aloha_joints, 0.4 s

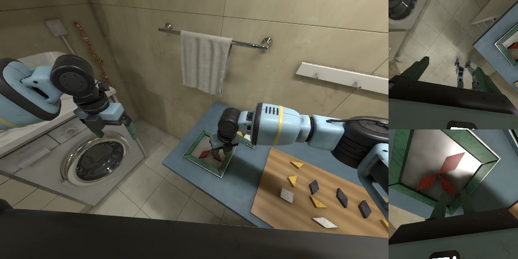R joints 102 25 -100 92 80 -76 52, 492 -96 835, 0 0 -100, 30 -95 0, 33. L joints 109 60 -79 118 92 -98 57, 432 287 1011, 0 0 -100, 0 -100 0, 110. Torso joints 444. Base. Camera 170 5 1355, 66 4 -75, 7 -100 0
[1.895, 1.050, -1.371, 2.051, 1.610, -1.713, 1.000, 1.00, 1.788, 0.432, -1.752, 1.612, 1.401, -1.328, 0.914, 0.30, 0.444, 0.000, 0.000, 0.000]

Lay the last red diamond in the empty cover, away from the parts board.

[1.895, 1.051, -1.371, 2.051, 1.610, -1.713, 1.000, 1.00, 1.813, 0.696, -1.783, 1.910, 1.355, -1.322, 0.928, 0.30, 0.444, 0.000, 0.000, 0.000]
